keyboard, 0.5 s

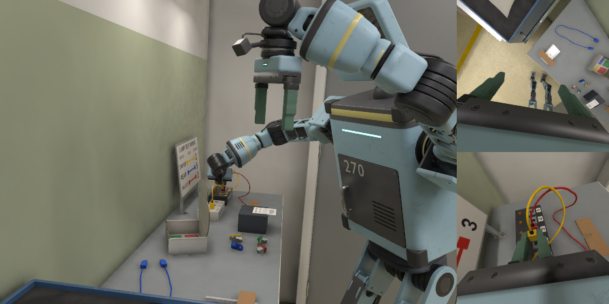R -7 440 1785, 12 59 80, 99 0 -15, 17. L 90 56 748, 0 100 0, -34 0 94, 110. Base. Camera 542, 1 16 99, 100 -5 0

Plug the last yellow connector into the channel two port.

R> d1 f16 w1 x17
